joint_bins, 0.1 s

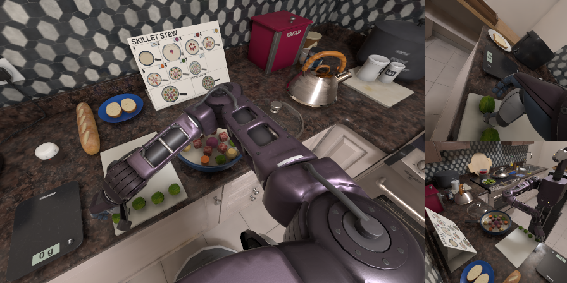R joints 81 16 -104 118 46 -54 52, 361 127 53, 0 0 -100, 43 90 0, 43, tips 13 12 104, 20 67 105, 6 68 105, -8 34 55, -18 32 50. Torso joints 730. Base. Camera 117 -39 541, 54 -31 -79, -50 -87 0

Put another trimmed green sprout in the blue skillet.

126 128 127 127 126 129 128 140 128 128 128 128 128 128 128 128 128 128 128 128 128 128 128 128 128 128 128
